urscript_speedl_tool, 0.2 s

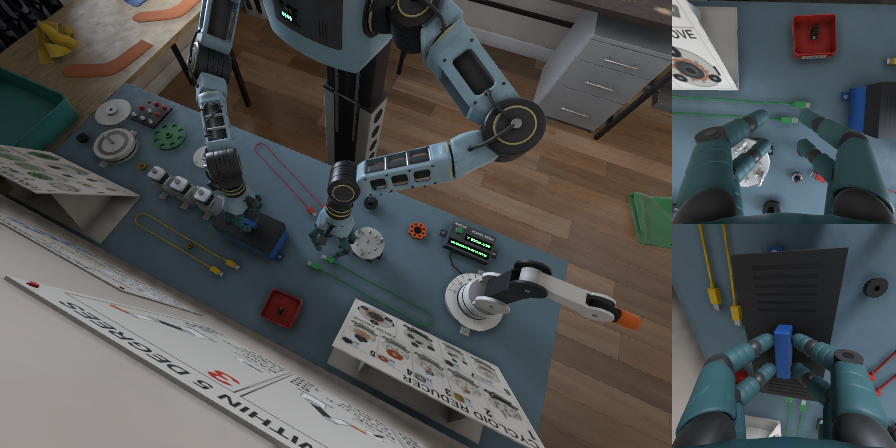R -260 791 358, -1 98 -20, 44 19 88, 16, tips 19 -17 130, 19 15 130, -19 15 130, -19 -17 131. L -16 736 262, -15 95 -28, -90 -1 43, 30, tips 19 23 131, 19 -24 130, -19 -23 131, -19 23 131. Base. Camera 1684, 0 92 40, 100 0 0

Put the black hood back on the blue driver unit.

speedl(in_tool([0.001, -0.005, -0.031, 0.00, 0.00, 0.00]), a=5) # right
rq_move(114) # right
set_thumb([0.000, -0.090, 0.000]) # right
set_index([0.000, 0.098, 0.001]) # right
set_middle([0.000, 0.098, 0.001]) # right
set_ring([0.000, -0.087, 0.000]) # right
speedl(in_tool([0.000, 0.000, 0.000, 0.00, 0.00, 0.00]), a=5) # left
rq_move(185) # left
set_thumb([0.000, 0.000, 0.000]) # left
set_index([0.000, 0.000, 0.000]) # left
set_middle([0.000, 0.000, 0.000]) # left
set_ring([0.000, 0.000, 0.000]) # left
set_base([0.000, 0.000, 0.00])
